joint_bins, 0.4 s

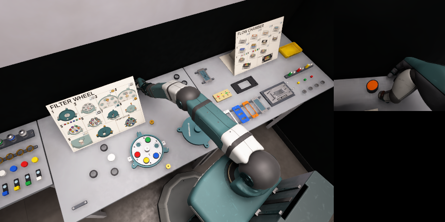R joints 7 94 48 -10 47, 806 -56 868, 37 40 -84, 73 -68 0, 28, tips 15 17 124, 15 76 125, 6 43 75. Torso joints 870. Base. Camera 178 338 1943, 31 -37 -88, -66 -75 9

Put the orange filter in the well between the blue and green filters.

121 132 119 133 128 71 128 130 128 128 127 128 128 128 128 128 128 128 128
